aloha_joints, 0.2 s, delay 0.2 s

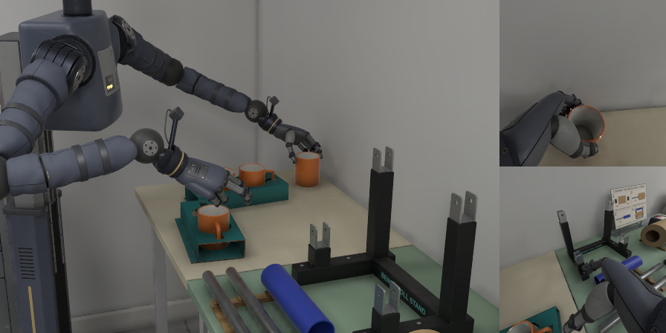R joints -23 59 12 131 51 -45 66, 447 -278 1061, 22 63 -74, 94 -34 0, 96, tips 15 -13 123, 24 106 124, 7 106 125, -10 41 66, -21 39 60. L joints 30 61 -50 78 70 -14 56, 619 391 935, 36 -61 -71, -86 -51 0, 73, tips 16 -6 125, 21 -93 126, 4 -93 125, -13 -89 122, -28 -91 108. Torso joints 824. Base. Camera 646 -1746 1622, -9 94 -32, 100 10 0
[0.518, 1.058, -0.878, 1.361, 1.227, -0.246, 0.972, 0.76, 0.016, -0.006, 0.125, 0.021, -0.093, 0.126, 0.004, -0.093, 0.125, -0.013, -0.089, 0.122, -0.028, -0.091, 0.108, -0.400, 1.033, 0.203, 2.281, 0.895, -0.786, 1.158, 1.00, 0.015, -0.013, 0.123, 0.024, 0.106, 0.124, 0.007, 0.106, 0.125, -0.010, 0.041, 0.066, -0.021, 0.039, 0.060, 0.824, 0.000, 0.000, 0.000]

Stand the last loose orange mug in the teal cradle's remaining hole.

[0.509, 1.109, -0.816, 1.461, 1.135, -0.321, 1.090, 0.60, 0.017, -0.032, 0.123, 0.021, -0.079, 0.126, 0.004, -0.083, 0.124, -0.013, -0.086, 0.122, -0.028, -0.092, 0.108, -0.406, 1.033, 0.208, 2.282, 0.897, -0.784, 1.156, 1.00, 0.015, -0.013, 0.123, 0.024, 0.106, 0.124, 0.007, 0.106, 0.125, -0.010, 0.041, 0.066, -0.021, 0.039, 0.060, 0.824, 0.000, 0.000, 0.000]
